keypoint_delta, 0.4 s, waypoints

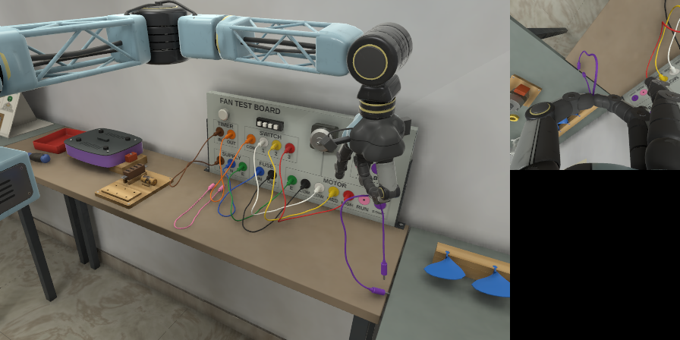R 243 365 630, 15 98 11, -19 -8 98, 0, tips 0 -13 159, 30 95 177, 0 5 162, -30 95 176. Camera 601, 1 45 89, 100 -2 0

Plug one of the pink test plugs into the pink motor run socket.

R524509511500500497503500497t500520486i500499500m500469473r500500500
